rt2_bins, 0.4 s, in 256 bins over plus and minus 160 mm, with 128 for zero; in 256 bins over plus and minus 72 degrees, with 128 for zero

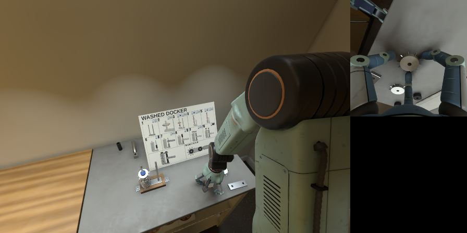R 288 -66 869, -1 1 -100, 99 14 -1, 62, tips 0 -39 141, 34 19 141, -34 19 140. Base. Camera 55 184 1534, 74 -24 -63, -30 -95 0

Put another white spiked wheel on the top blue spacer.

0 128 128 121 128 127 128 196 128 136 122 118 122 124 138 122 124 128 128 128
